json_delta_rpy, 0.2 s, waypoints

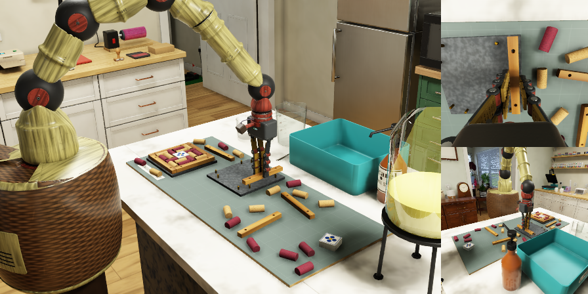R 492 -439 64, 0 1 -100, -36 -93 -1, 17. Base. Camera -879 -1191 832, 76 51 -40, 54 -84 -5

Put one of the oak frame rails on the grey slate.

{"arm": {"position": {"x": -1.2, "y": -0.1, "z": -4.1}, "rotation": {"roll": -0.4, "pitch": 0.2, "yaw": -0.5}, "grip": 0.10}, "base": {"forward": 0.0, "left": -0.1, "turn_left": 0.0}}
